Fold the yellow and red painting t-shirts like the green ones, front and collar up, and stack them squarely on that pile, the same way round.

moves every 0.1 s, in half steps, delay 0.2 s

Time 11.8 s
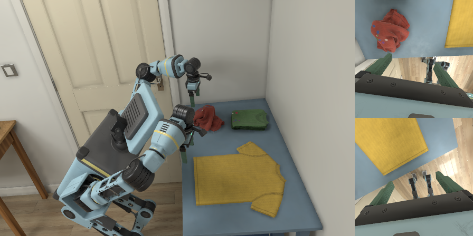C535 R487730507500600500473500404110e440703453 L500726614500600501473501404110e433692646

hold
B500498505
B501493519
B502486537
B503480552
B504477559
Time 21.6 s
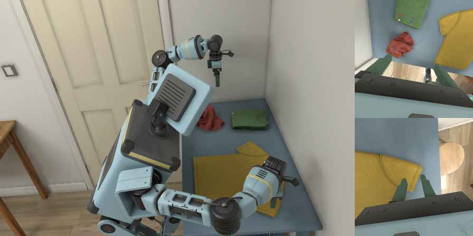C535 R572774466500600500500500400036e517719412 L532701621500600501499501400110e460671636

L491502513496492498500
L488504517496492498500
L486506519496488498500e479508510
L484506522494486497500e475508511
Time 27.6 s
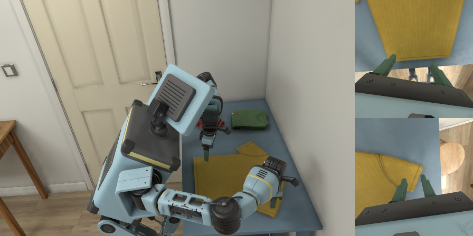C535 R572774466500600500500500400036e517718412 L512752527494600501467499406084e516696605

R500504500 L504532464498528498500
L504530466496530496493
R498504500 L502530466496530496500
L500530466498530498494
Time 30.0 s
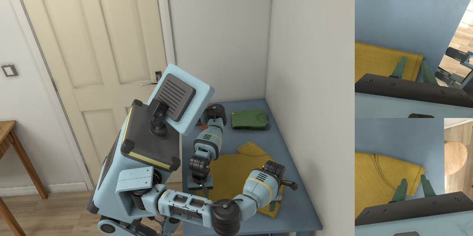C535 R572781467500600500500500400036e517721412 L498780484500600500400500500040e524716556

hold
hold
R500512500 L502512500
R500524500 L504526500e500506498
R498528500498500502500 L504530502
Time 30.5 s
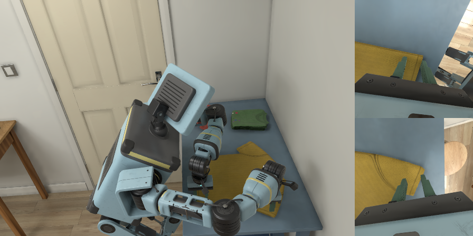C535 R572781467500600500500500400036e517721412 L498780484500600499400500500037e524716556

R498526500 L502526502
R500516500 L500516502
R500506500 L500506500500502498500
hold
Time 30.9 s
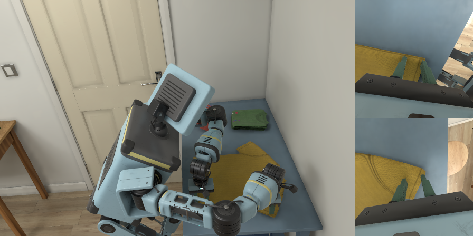C535 R571786467499600499500499400036e518724413 L499786484500600500400500500037e524718555

hold
hold
R500502500 L500502500
R500504500 L500504500
R500506500 L500506500
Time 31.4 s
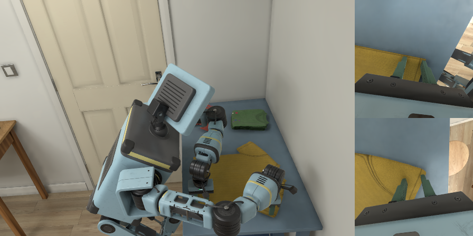C535 R571787467499600499500499400036e518724413 L499787484501600500400501501037e524718555

R500508500 L500506500
R500508500 L500506500
R500506500
L500504500
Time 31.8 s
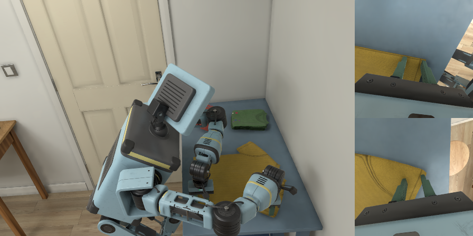C535 R571788467499600499500499400036e518725413 L499788484500600500400500501037e524719555

R500502500
hold
hold
R500502500
R500504500
R500506500
R500506500 L500506500
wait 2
R500508500500500500492 L502506500500500502493
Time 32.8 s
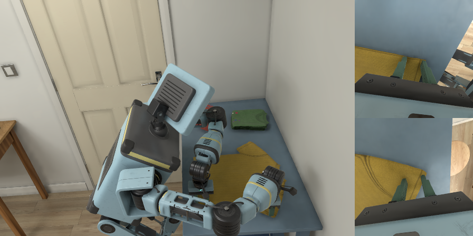C535 R571789467500600499500499400036e518725413 L499788484501600500400501501037e524719555

R500508502 L504506500
R500508504500500500490 L506506501500500500490
R500506504500500500497 L506504501
R500508504500500500497 L506506501502500500495
R501508506 L506506501
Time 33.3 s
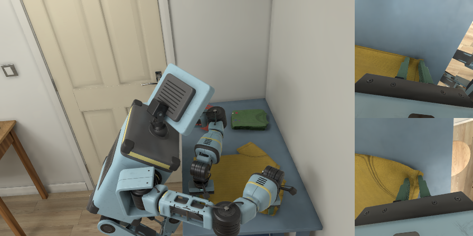C535 R571789467500600500500500400022e518725413 L499788484500600500400500501025e525719555

R500506504500502502494 L506506501500500500494
R500508504 L508506501
R500508504500500500496 L508506501500500500496
R499506506 L506506501
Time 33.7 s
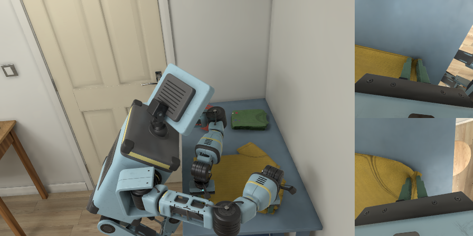C535 R571789468500600500499500400014e518725414 L500788484500600500400500501014e525719555

R500508504500500500497 L506506501500500500496
R502508504 L508506501
R502508504500500502495 L508506501
R499508506 L508506501
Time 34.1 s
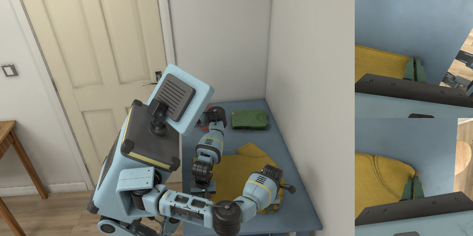C535 R571789469500600500499500400004e518725414 L501788484500600500400500501004e525719556

hold
R500506502
L504506502
hold
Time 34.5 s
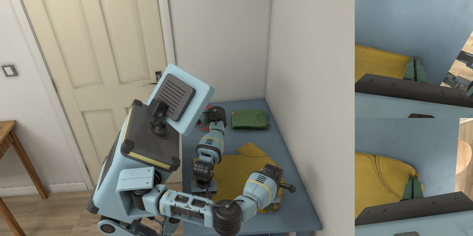C535 R571789470500600500499500400002e519725415 L502788484500600500400500501004e525720556

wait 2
R500500502 L504502502
R500490504500500498500 L504498502498498502500
R501478506 L502490504494498503500
R501468508500500498500 L500484504493500505500
R501464512500500496500 L500482504493500505500
R500464514 L499482506493500507500
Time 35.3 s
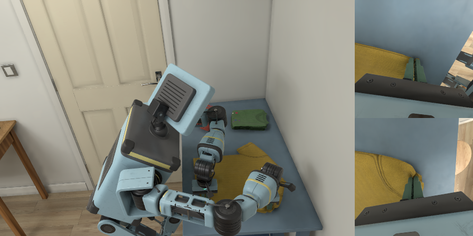C535 R571786471501600500499500400002e519724415 L503787485499600498400499500004e525720558

R500468514500498498500 L499482508491500507500
R500468516500498496500 L501484508491498505500
R500468520498500496500 L499486510491498505500
R499470524496500496500 L499484510489500505500
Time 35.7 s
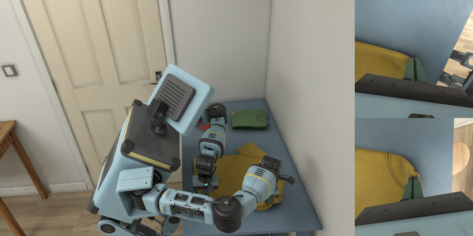C535 R571779473503600500500500400002e519721416 L502783486494599492400494500004e526720564

R501472528496500496500 L501484512487500505500
R501472530496500498500 L500486514487498507500
R501476530494502497500 L500490516489498507500
R501480532494500495500 L500490516489498505500
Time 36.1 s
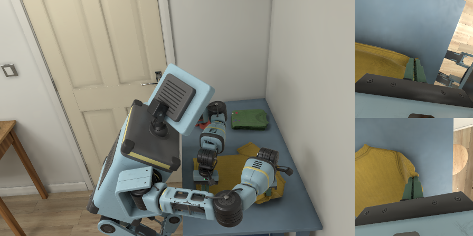C535 R571772479506600498500498400002e520717419 L502780488491598484400490500004e527721571

R500484534496500496500 L500492516487498505500
R500488534496500496500 L500492516485498504500
R500490536495500493500 L500492518486498502500
R500492538493502493500 L500494520486498502500
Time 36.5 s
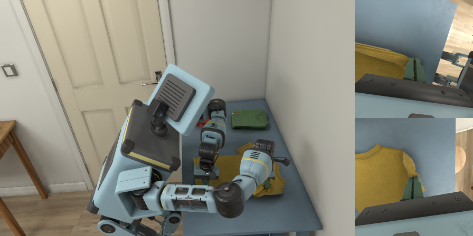C535 R571767486509599495499495400002e522714426 L502777492487596475401486500004e527723580

R500492538494502495500 L500496520485498504500e493510549
R500494538494500495500 L502496518483498504500
R500498538495500493500 L500498518486498502500
R500500538495500493500 L500500518486496500500
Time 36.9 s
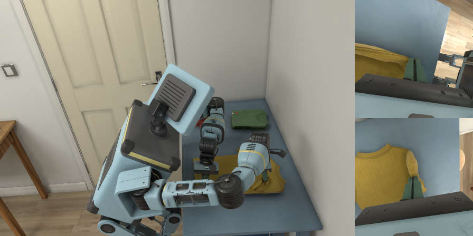C535 R571765494513599490498490400002e524712434 L502776496485592464401484500004e526726591

R500506536494500495500e503490543 L500502516486496500500
R500510536492502497500e501494544 L500504516486498500500
R502512536492502497500 L500506516486498500500
R500518536494502495500 L500506516486498500500
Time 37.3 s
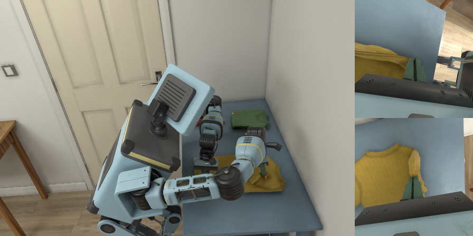C535 R571766502517598486498486401002e525711443 L502776500485587453401483500004e523730601

R500518534494500495500 L500506514488498501500
R501518532494500495500 L500508514488498501500
R501520530492502495500 L499508514488498501500
R499522530492502495500 L499508514488496499500
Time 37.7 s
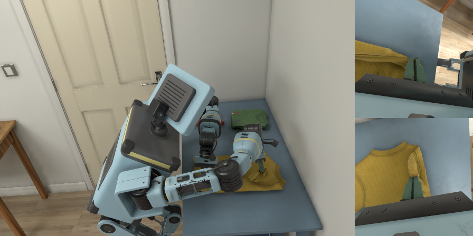C535 R572769510519596481496481402002e525712453 L503777503485582444402483500004e519735610

R499524528492502495500 L499510512486498499500
R499526524492502497500 L501510512488498501500
R500530522492502497500 L501510512488498501500
R500528520492502495500 L501510510490498499500
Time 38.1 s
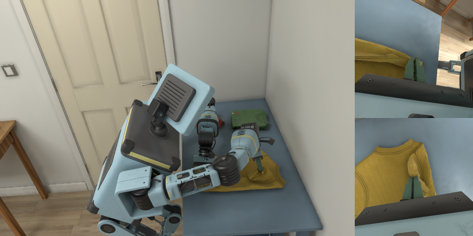C535 R572774517522594475494476403002e524714462 L502779506487576436401483500004e515740618

R500522516494500495500 L499510506492498501500
R501516510496500498500 L500508504494498501500
hold
R500502500
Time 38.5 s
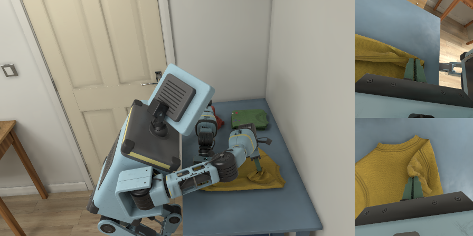C535 R572780522525592470492471405002e523719471 L502782508487570430402482500004e510744624

hold
hold
hold
R500502502 L500502502500500498500
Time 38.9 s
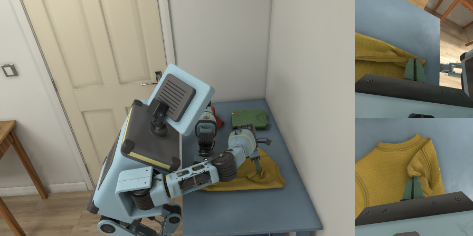C535 R572781522525592470492471405002e523719471 L502782509488570429402483500004e509744624

R500506504 L500504502498500496500
R499508506498500500500 L500506504499502494500
R501510508 L497506506501502494500
R501510510 L497508506501500494500
R501508508 L497508506499500492500
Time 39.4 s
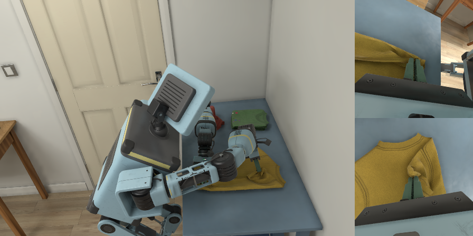C535 R572782523525592469492470405002e523719472 L502783509489570429401485500004e509745625

R499508506 L497506506499500494500
R500506504 L500504504500500496500
L500504502
hold
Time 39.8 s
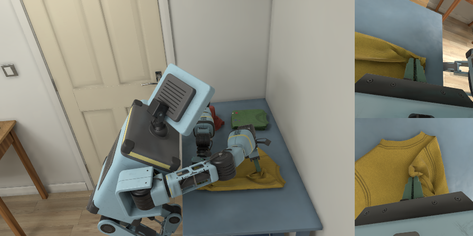C535 R572784524525592469492470405002e522721474 L502784511493570429400490501004e507746626

L500500500
hold
hold
Re502510500
R500502500
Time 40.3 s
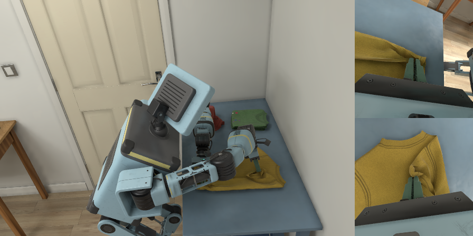C535 R572784525525592469492470405002e522721475 L502785511493570429400491501004e507746627

R500502500500500502510e502524500 L500500500500500500505
R500500502500500502507e500520500 L498500500
R500500504e499508506 L496500500
R500498504500500500497e500508504
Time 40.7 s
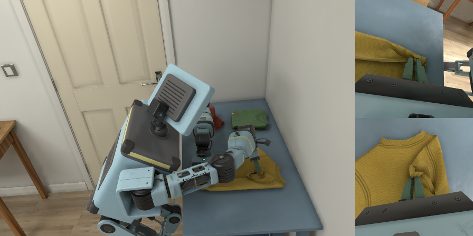C535 R572784525524592469492470405011e523724474 L502785511493570429400491501008e507746626

R500500502e500514500 L498500500
R500502500500502500506e500520500
R500500502500502500519e499518506 L498500500500500500518
R499500510e497510514 L494498501
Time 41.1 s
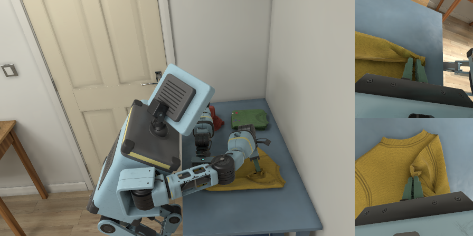C535 R572784525524592469491470405005e522728475 L501785511493570429400491501008e507746626

R500494516500498500508 L493494505502500500524
R500488520504498500500 L497486512506500499500
R498478522510498499500 L500476520508500499500
R496468518514496500500 L503468530510502501500
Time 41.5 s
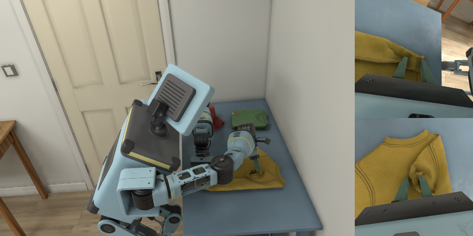C535 R572783528524592469492471405028e522729477 L500784512494571430400491500033e507745627

R497464512514496500503 L506464537512500501500
R496466504512498503500 L508466537514494501500e494450517
R492470495509498507500 L510472537516490504503e492458517
R491470489509498507500 L514476536516490504500e490468515
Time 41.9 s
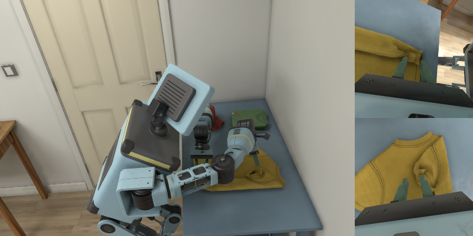C535 R571776531524595479494480402031e522726475 L501776518494577436400491499033e506738630

R490470483509500507500 L516476534516490504500e493468509
R487474474509500507500 L518478534516488504500e493468509
R487474468509498507503 L522480535516488504500
R486474462507498507500 L524480535514488503500
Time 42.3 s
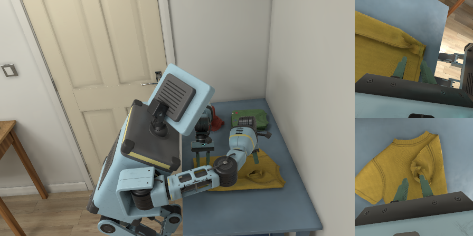C535 R569770528519597486496487401031e524723468 L504771526497583445401489490036e504729633

R483476456507498509500 L526482535514488503500
R481476448509498509500 L528484535516488504500
R480478442509498507500e500482422 L528488535516488504500
R478480439507500507500e496478425 L531490533514490503500
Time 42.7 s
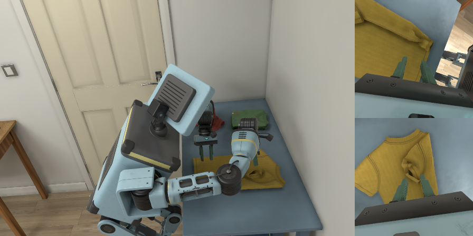C535 R565764519514599493498493400034e526722456 L509766534499589454403488479036e502724636

R480482442507500507503 L529494529514492503500
R485490452505500507500 L524496523510492501500
R490496465504500504500 L516500516508494501500
R494496483
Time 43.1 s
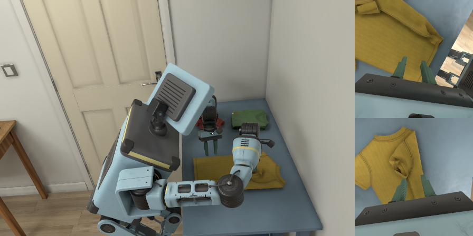C535 R561760506510600499499499400037e525719439 L516764541500593464405488470036e501720636

R498498496
hold
hold
hold
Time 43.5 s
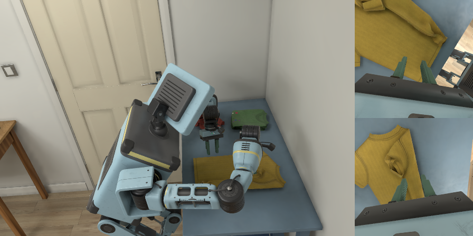C535 R560759503508600500499500400037e525720434 L517764543500594466406489468036e501720636

hold
L500500496502496502500
L499500490504490504500
L496500483506484505500
L494500479507482507500
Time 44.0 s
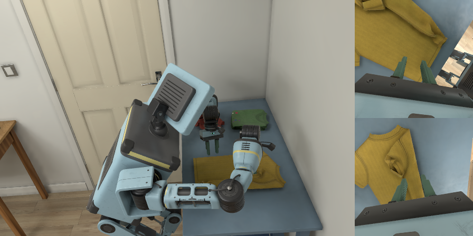C535 R560759503508600500499500400037e525720434 L517764542500594467407488466036e501720636

L493502475509480507500
L493504475509476509500
L491504475509476509500
L491504475509476509497
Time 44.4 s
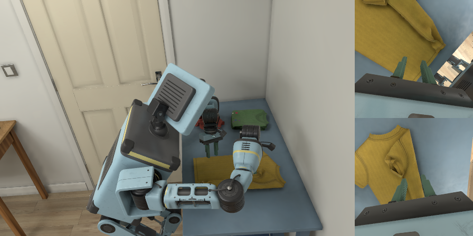C535 R560759503508600500499500400037e525720434 L516764537500596472414486452036e507717630

Re500498500 L491504475509476509500e524482462
L488506477509476509500
L486506476509478507500
L489506475509478507500
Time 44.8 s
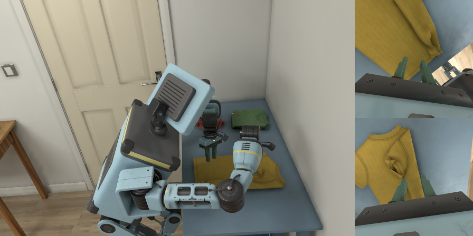C535 R560759503508600500499500400037e525720434 L514765532498598479425484435033e513714621

L489506475509476509500
L486508476509476509500
L486508478509476509500
L486508478509476509500
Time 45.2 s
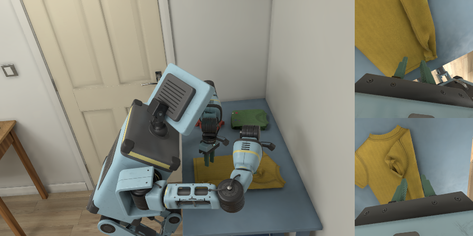C535 R560759503508600500499500400037e525720434 L511767526494599486441485420033e519712610

L484508476507478509500
L484508476507478507500
L484510478509476507500e510488463
L482512478509474507500
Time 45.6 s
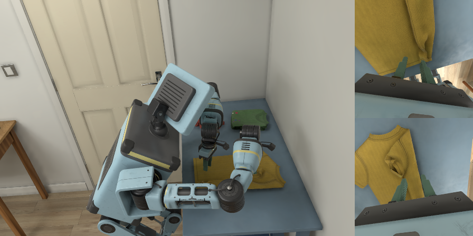C535 R560759503508600500499500400037e525720434 L508769521491599490456487411033e521711604

L482512478510476505500
L480514478510476505500
L478516478508476505500
L478518480508476505500
